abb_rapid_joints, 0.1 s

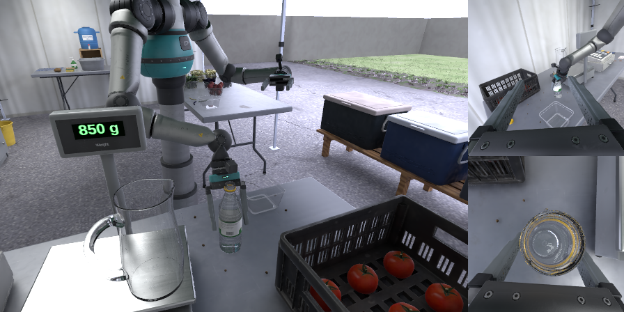R joints 10 38 -35 85 8 -70 -92, 389 -347 89, 29 -39 -87, -81 -59 -1, 80. L joints 13 33 -8 89 -62 80 -86, 392 93 377, 8 -99 -7, -99 -7 -8, 80. Torso joints 411. Camera 615 -907 580, -33 84 -43, 93 36 0
T_ROB_R: MoveAbsJ [10.0,38.4,-35.1,85.4,8.2,-70.3,-92.1], vmax, fine, tool0;
T_ROB_R: g_MoveTo 79.7;
T_ROB_L: MoveAbsJ [13.2,32.6,-7.9,89.0,-61.7,79.9,-85.5], vmax, fine, tool0;
T_ROB_L: g_MoveTo 80.0;
Set_torso [411.3];

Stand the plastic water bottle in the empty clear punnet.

T_ROB_R: MoveAbsJ [8.5,36.1,-37.9,84.8,-5.3,-70.4,-84.7], vmax, fine, tool0;
